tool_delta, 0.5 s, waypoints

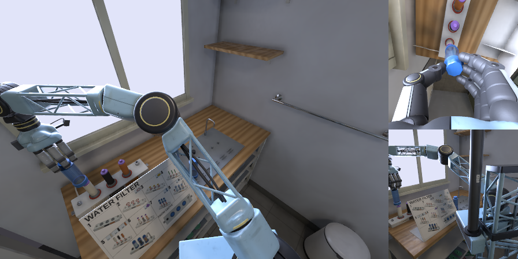R -542 487 380, 7 100 -5, 83 -8 -56, 34, tips 0 -27 176, 30 20 177, 0 30 179, -30 20 176. Base. Camera 1636, 0 64 77, 100 0 0

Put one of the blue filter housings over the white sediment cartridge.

R510490578500500500486t500510497i500500500m500486496r500500500 B500500500
